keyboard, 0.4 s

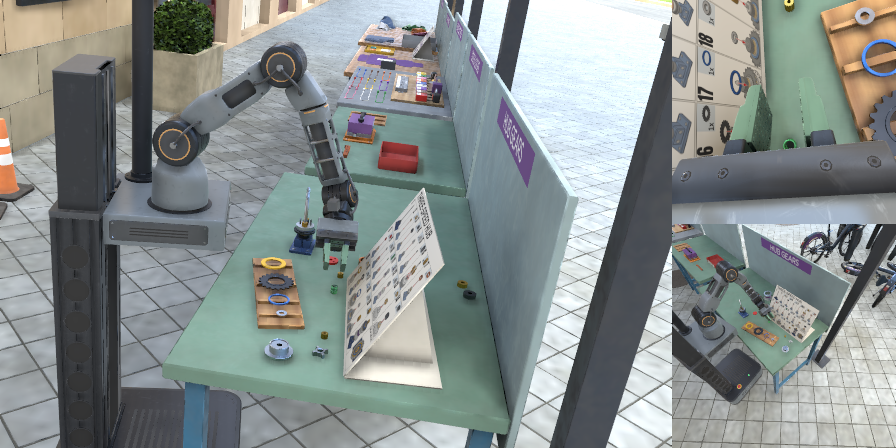R 72 671 1427, 1 58 -82, -100 -1 -1, 28. Base. Camera 1617, 4 37 93, 99 -11 0

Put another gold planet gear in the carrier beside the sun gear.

> a8 f19 s95 q2
